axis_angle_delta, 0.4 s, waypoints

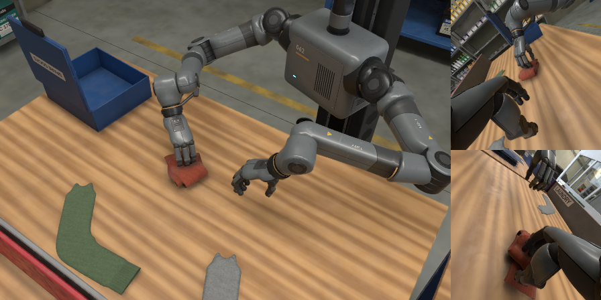R 569 -87 38, 0 -1 -100, 29 96 -1, 42, tips 17 18 124, 26 76 125, 6 76 124, -15 77 121. L 523 197 114, -1 0 -100, -45 89 0, 50, tips 17 -14 123, 27 -80 125, 6 -80 124, -16 -80 121. Base. Camera 1040 746 1045, -41 -55 -72, -80 60 -1

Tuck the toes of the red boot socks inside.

right position: 0.0 0.0 -0.9; rotation: 0.26 -0.68 0.68 0.1; gripper: 3.8; thumb: 0.0 0.3 0.0; index: 0.0 -0.2 0.0; middle: 0.0 -0.2 0.0; ring: 0.0 -0.3 0.0
left gripper: 5.0; thumb: 0.0 0.0 0.0; index: 0.0 0.0 0.0; middle: 0.0 0.0 0.0; ring: 0.0 0.0 0.0
base: 0.0 0.0 0.0
